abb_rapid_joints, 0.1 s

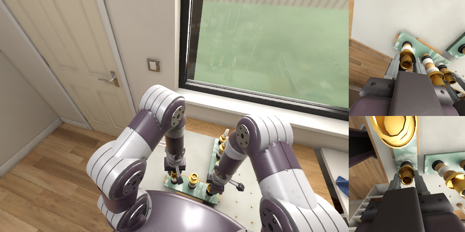R joints -25 20 43 117 -30 0 -39, 281 -87 132, -1 0 -100, 100 6 -1, 39. L joints -19 13 42 122 -8 3 47, 282 113 163, 0 1 -100, 35 -94 -1, 39. Torso joints 794. Base. Camera 17 25 889, 64 22 -74, 32 -95 0
T_ROB_R: MoveAbsJ [-24.5,20.1,43.0,117.5,-29.9,-0.4,-39.1], vmax, fine, tool0;
T_ROB_R: g_MoveTo 38.7;
T_ROB_L: MoveAbsJ [-19.3,13.1,41.8,122.1,-7.6,3.2,47.5], vmax, fine, tool0;
T_ROB_L: g_MoveTo 38.8;
Set_torso [794.2];
Set_base [0.0,0.0,0.0];

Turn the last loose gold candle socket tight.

T_ROB_R: MoveAbsJ [-24.5,20.2,42.9,117.5,-30.7,-0.3,-40.0], vmax, fine, tool0;
T_ROB_L: MoveAbsJ [-19.3,13.0,41.9,122.0,-8.1,3.3,47.5], vmax, fine, tool0;
